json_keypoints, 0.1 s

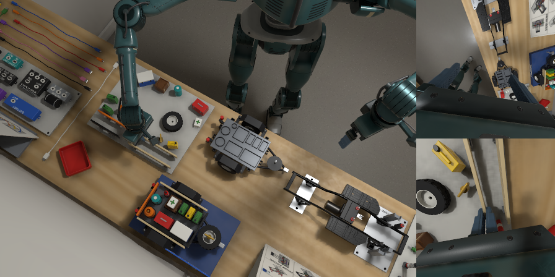R 478 -457 895, 0 0 -100, 92 -40 0, 5. L 516 187 1269, 0 0 -100, 57 -82 0, 110. Base. Camera 880 -163 2172, -32 -4 -95, -13 99 0
{"right": {"points": [479.1, -456.7, 1015.2, 467.1, -451.6, 895.2, 489.9, -461.6, 895.1]}, "left": {"points": [515.4, 186.3, 1388.8, 552.7, 133.2, 1268.7, 479.1, 240.4, 1268.8]}, "base": [0.0, 0.0, 0.000]}

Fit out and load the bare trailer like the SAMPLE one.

{"right": {"points": [479.1, -456.6, 1018.3, 469.3, -452.5, 898.3, 487.7, -460.5, 898.2]}}
